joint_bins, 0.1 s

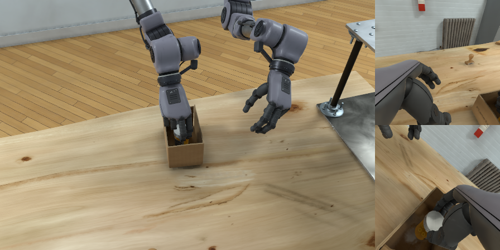R joints 31 -14 91 -15 -85 1, 623 -182 81, 1 0 -100, 100 -3 1, 39, tips 14 21 124, 23 75 125, 5 74 125, -12 43 56, -28 40 51. L joints 50 -18 65 13 -74 17, 710 -14 153, -5 -57 -82, -100 10 -1, 60, tips 15 -9 124, 24 -84 125, 5 -84 125, -11 -40 66, -27 -38 59. Torso joints 362. Base. Camera 1268 -379 793, -66 22 -72, 32 95 0

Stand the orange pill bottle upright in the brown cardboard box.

128 128 128 128 128 128 65 126 112 135 129 137 130 128 136 131 128 128 128 128 128 128 128 128 128 128 128 128 160 128 128 128 128 128 128 128 128 128 128 128 128 128 128 128 128 128 128 128
